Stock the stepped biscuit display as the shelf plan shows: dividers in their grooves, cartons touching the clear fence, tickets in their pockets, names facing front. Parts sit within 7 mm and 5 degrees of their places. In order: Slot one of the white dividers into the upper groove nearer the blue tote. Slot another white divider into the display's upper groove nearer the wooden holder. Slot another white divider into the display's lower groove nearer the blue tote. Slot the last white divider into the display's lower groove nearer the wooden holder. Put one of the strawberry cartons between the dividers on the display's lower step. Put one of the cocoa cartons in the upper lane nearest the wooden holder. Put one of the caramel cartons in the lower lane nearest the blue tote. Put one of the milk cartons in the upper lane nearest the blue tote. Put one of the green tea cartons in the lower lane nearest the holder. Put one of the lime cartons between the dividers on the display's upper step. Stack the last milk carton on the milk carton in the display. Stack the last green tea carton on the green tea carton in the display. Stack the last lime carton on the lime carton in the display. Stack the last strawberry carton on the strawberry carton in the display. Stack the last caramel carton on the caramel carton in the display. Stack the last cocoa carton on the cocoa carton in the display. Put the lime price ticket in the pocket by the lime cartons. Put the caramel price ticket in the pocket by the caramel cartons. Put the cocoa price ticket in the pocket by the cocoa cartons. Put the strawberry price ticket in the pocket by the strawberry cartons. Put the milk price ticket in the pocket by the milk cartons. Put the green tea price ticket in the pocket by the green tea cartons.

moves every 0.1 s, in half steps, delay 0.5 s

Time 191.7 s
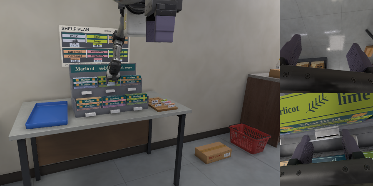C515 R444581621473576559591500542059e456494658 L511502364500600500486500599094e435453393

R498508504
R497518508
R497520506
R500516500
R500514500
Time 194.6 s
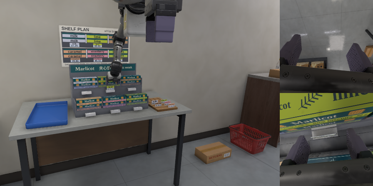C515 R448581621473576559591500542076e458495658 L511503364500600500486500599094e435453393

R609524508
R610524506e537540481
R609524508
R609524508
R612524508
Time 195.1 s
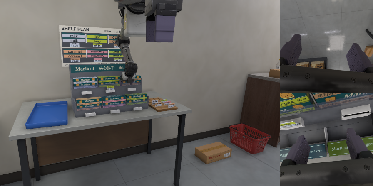C515 R476583622473576559591500542076e466500657 L511502364500600500486500599094e435453393

R612526508
R609526508e555538471
R607526506e556536466
R607526506e562534464
R610526506e568530461
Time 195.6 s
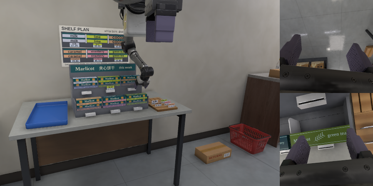C515 R505590624473576559591500542076e477511652 L511502364500600500486500599094e435453393

R609528508e571526458
R607530506e574524453
R605536506e575522446
R599544506
R578558504
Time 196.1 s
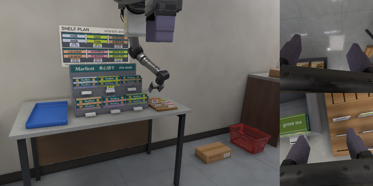C515 R534597625472576559591500542076e493520644 L511502364500600500486500599094e435453393

R551566502
R523560501
R507544502
R499524501
hold
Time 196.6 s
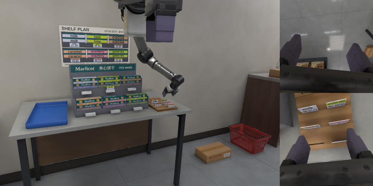C515 R562606627472576559591501542076e513527630 L511502364500600500486500599094e435453393

hold
hold
R499518501
R499534501
R500538497
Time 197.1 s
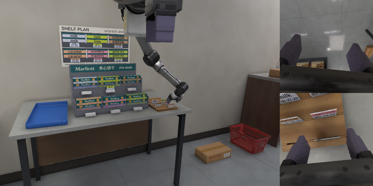C515 R570619627472576559591500542076e522530617 L511502364500600500486500599094e435453393

R500532497
R500520500
hold
hold
R500500500
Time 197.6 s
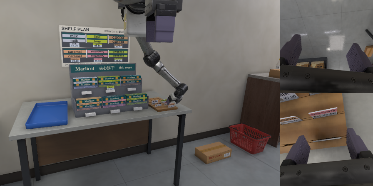C515 R569622628473576559591500542076e524531614 L511503364500600500486500599094e435453393

R500500500499500499479
hold
hold
hold
hold
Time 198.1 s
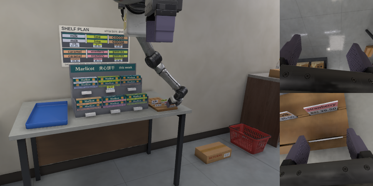C515 R569627627473576559591500542076e526532609 L511502364500600500486500599094e435453393

hold
R500498500
R500482500500498500495
R497462500
R483446497e459490561
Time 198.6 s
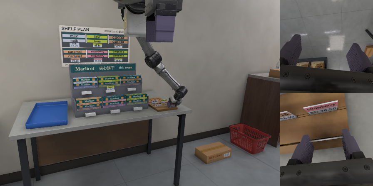C515 R569627627473577558591500542059e526532610 L511502364500600500486500599094e435453393

R461442493e443490568
R428458488e430492563
R403478484e423496553
R389494478500500503500e421498541
R385502477e424498533
R386506475e427498525
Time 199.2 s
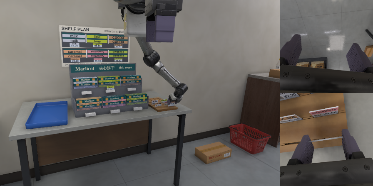C515 R568620627473577558591499542059e521531618 L511503364500600500486500599094e435453393

R386508472
R388508468
R391506466
R394506463
R394506460e442504497
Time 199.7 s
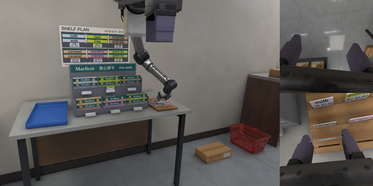C515 R544614622473577558591500542059e502529631 L511502364500600500486500599094e435453393

R392504456e441504493
R394504454e445504488
R398502453
R398502450
R395500450
